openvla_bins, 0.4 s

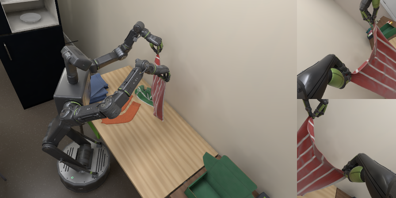R 100 -128 1290, 30 63 71, 78 -59 19, 0, tips 15 48 123, 23 54 127, 4 49 124, -13 47 121, -28 49 110. L 71 -340 1481, 29 63 72, -83 -20 52, 0, tips 16 -36 123, 21 -47 124, 4 -44 124, -12 -47 122, -27 -49 110. Base. Camera 2217, 14 -68 -72

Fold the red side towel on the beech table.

127 127 128 128 128 128 0 128 128 128 128 128 128 128 128 128 128 128 128 128 128 128 127 127 128 128 128 128 0 128 128 128 128 128 128 128 128 128 128 128 128 128 128 128 160 80 79
